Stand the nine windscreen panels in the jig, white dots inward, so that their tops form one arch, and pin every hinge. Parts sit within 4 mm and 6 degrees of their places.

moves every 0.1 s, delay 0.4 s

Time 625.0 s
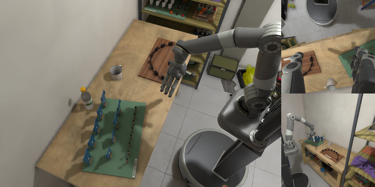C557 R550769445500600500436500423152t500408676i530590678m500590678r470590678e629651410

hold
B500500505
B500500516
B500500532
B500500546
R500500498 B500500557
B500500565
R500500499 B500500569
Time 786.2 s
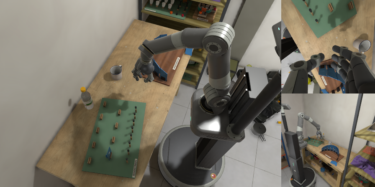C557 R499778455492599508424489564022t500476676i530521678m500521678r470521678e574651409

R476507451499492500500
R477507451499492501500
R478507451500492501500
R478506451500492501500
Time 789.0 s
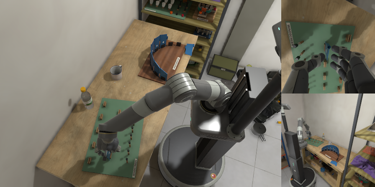C557 R451808352487599502402487514016t500480676i530517678m500518678r470518678e537680371

R500501500t500504500i500495500m500496500
Rt500504500i500495500m500496500r500495500
Rt500504500i500496500m500496500r500495500
Rt500499500i500499500m500495500
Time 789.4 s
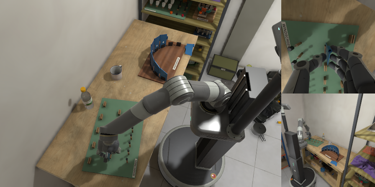C557 R451812352487599502402487514007t500484676i530512678m500514678r470513678e535682370

Rt500502499i500498499m500499500r500499499
R500498500t500509496i500495497m500497498r500496497
R500496500t500516493i500492496m500495497r500494497
R500491501t500517493i500491497m500494497r500492497
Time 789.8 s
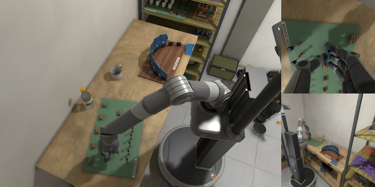C557 R451812352487599502402487514000t500486676i530509679m500509678r470509679e535682370

R500486501t500515493i500492497m500494497r500492497
R500480500m500493497r500491496
R500477500
R500485500
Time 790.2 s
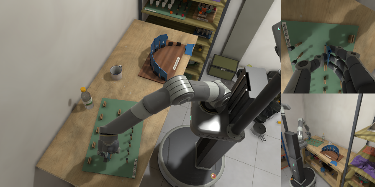C557 R451810352487599502402487514000t500488675i530508678m500508677r470509678e536681370

hold
R500500501
hold
hold
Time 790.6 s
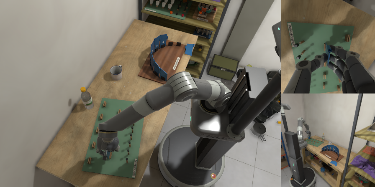C557 R451802352487599502402487514000t500489675i530507678m500509677r470508677e539677372

R500500500
R503497501
R508490504
R517481511
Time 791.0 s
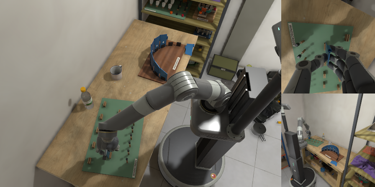C557 R451802352487599502402487514000t500489675i530507678m500509677r470508677e539677372

R526474520500502499500
R532472528499504499500
R534476534499506500500
R533482540500508500500
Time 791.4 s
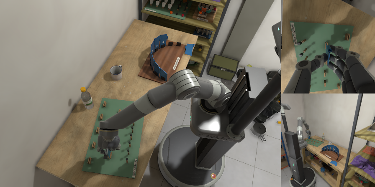C557 R455797354487599502402487514000t500489675i530507678m500509677r470508677e543673374

R531486543500510499500
R530490545499511499500
R529493547499511499500
R529495548500511499500
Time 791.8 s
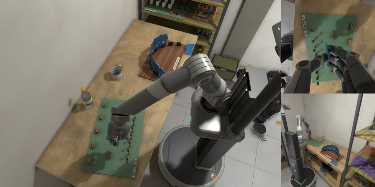C557 R469787369487599502404487523000t500489675i530507678m500509677r470508677e557660383

R528496548500512500500
R527497548499512500500
R527497548499512500500
R527497548500512500500
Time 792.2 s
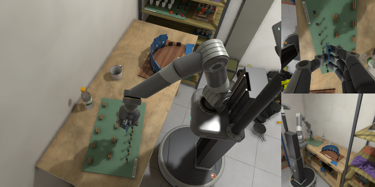C557 R483783390487599502409487539000t500489675i530507678m500509677r470508677e569653394

R528497547500512500500
R528497547500511500500
R527497548500511500500
R527497548500512500500
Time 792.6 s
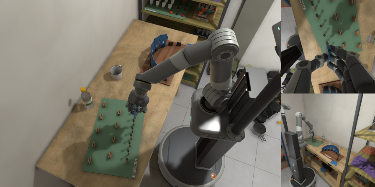C557 R495782411487599503418487556000t500489675i530507678m500509677r470508677e579650403

R527497547500512500500
R527497547500512500500
R527496548500512500500
R527497548500511500500
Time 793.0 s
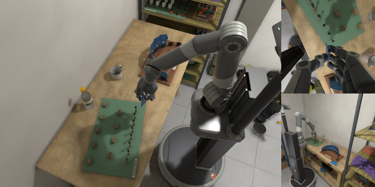C557 R507781432486599504429487569000t500489675i530507678m500509677r470508677e589648410

R527497548500511500500
R527497548500512500500
R527496548500512500500
R527497547500512501500
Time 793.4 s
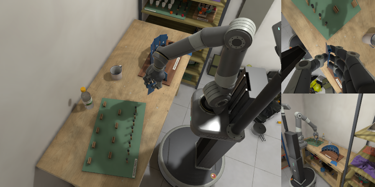C557 R520779453486599505443488581000t500489675i530507678m500509677r470508677e596648413

R527497548500511501500
R527497548501511500500i500491496
R527497548501512500500e473503504
R527497547500512501500
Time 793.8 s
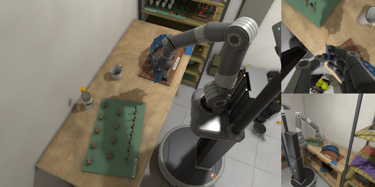C557 R532778475486599506459488590000t500489675i530507678m500509677r470508677e596648415

R526497547500512501500
R528497548500512500500
R528497548501511500500
R527497547501511501500
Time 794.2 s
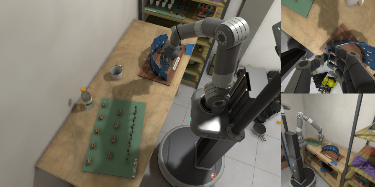C557 R544776496486599508476488596000t500489675i530507678m500508677r470508677e584649417

R527497547501512501500
R527497548501512501500
R527498548501512501500
R526499547501511501500
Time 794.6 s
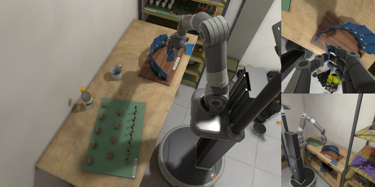C557 R557775517486599510493489599000t500489675i530507678m500508677r470508677e570654427

R525501548501510501500
R524505549501509501500
R522509549501509501500
R519514549501507501500e497531543
